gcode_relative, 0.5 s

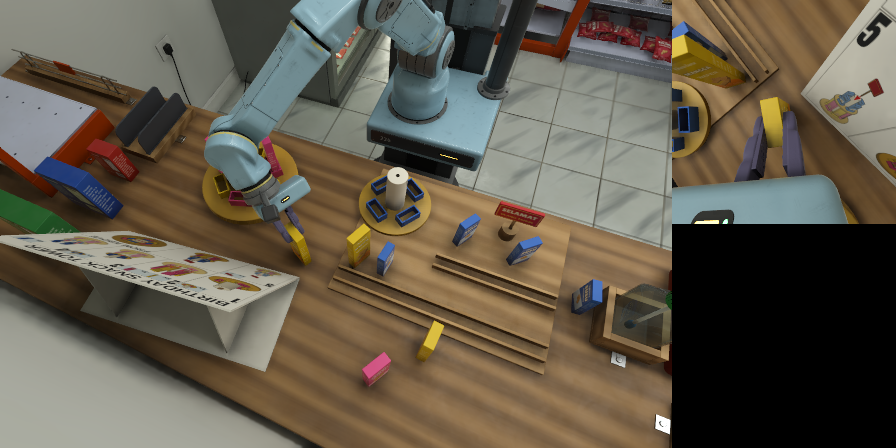R 634 -88 956, 30 55 -78, 88 -48 0, 16. Base. Camera 888 171 1604, -42 -25 -87, -40 91 -7

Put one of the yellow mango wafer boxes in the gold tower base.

G91 G1 X-1.0 Y-3.5 Z29.3 A0.0 B0.0 C0.0 S0.4
